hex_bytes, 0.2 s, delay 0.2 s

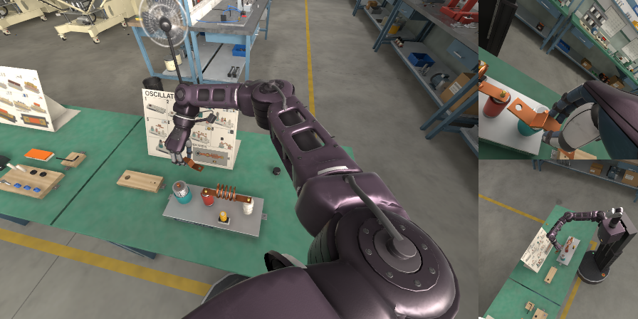R -179 469 366, -1 100 -2, -45 -2 -89, 18, tips 13 22 105, 21 52 106, 5 53 106, -8 36 48, -18 35 43. Base. Head -32 52. Camera 1516, 0 79 61, 100 0 0

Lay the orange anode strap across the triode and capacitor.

89C8CF8AB80A8026F2F5D800800800800800800800800800800800800800800800800800800800800
